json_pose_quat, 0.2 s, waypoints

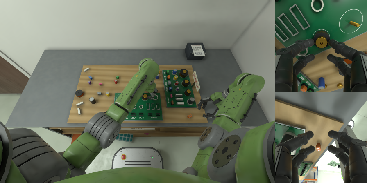R 354 -378 62, -12 32 -94, -93 -36 0, 29, tips 18 -23 147, 18 22 146, -18 22 146, -18 -23 146. L 472 -57 54, 6 -3 -100, 50 86 0, 29, tips 19 23 146, 18 -22 146, -18 -22 146, -18 22 146. Base. Head 0 60. Camera 99 -2 729, 50 0 -87, 0 -100 0
{"right": {"position": [0.354, -0.378, 0.062], "rotation": [0.098, -0.813, 0.555, 0.143], "gripper": 0.029, "thumb": [0.018, -0.023, 0.147], "index": [0.018, 0.022, 0.146], "middle": [-0.018, 0.022, 0.146], "ring": [-0.018, -0.023, 0.146]}, "left": {"position": [0.472, -0.057, 0.054], "rotation": [0.033, 0.261, 0.965, -0.007], "gripper": 0.029, "thumb": [0.019, 0.023, 0.146], "index": [0.018, -0.022, 0.146], "middle": [-0.018, -0.022, 0.146], "ring": [-0.018, 0.022, 0.146]}, "base": [0.000, 0.000, 0.000], "head": [0.002, 1.049]}

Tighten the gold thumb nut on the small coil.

{"right": {"position": [0.353, -0.378, 0.062], "gripper": 0.030, "index": [0.018, 0.023, 0.146], "middle": [-0.018, 0.023, 0.146], "ring": [-0.018, -0.023, 0.147]}, "left": {"position": [0.474, -0.049, 0.054], "rotation": [0.033, 0.020, 0.999, 0.002], "thumb": [0.019, 0.022, 0.146], "middle": [-0.018, -0.023, 0.146], "ring": [-0.018, 0.023, 0.146]}}
